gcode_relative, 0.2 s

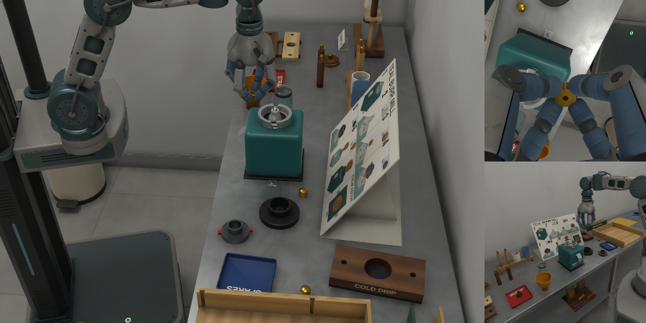R 493 -191 292, 0 0 -100, -77 64 0, 17, tips 0 -18 156, 18 0 156, 0 18 156, -18 0 156. Base. Camera 288 -1358 1057, 11 76 -64, 98 -17 -3

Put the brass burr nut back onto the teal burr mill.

G91 G1 X32.6 Y30.5 Z-20.4 A0.1 B-0.1 C5.1 S2.1
